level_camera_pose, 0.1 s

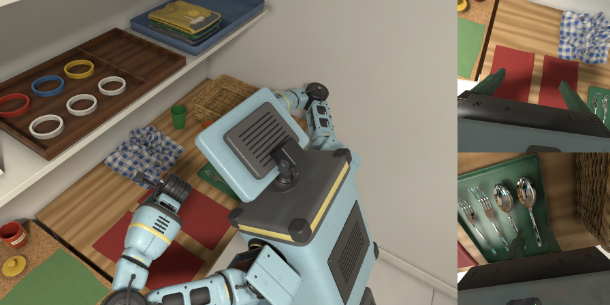R 148 992 905, 0 100 0, 57 0 82, 36. L -195 864 551, -47 82 32, 57 0 82, 110. Base. Camera 1867, 5 74 67, 100 -7 0
R537748476500600500557500582036 L451716388453582532557500582110 B500500500

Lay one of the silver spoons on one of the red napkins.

R537749476 L451716388453583532557500582110
